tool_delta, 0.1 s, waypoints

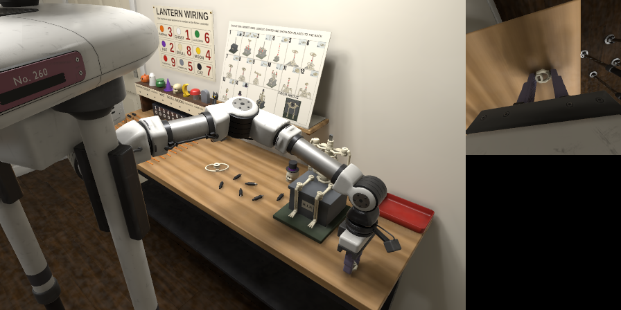R 292 662 583, 0 100 0, -69 0 -73, 31. Base. Camera 1482, -1 50 87, 100 2 0

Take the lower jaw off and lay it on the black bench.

R500499508500500500494 B500500500
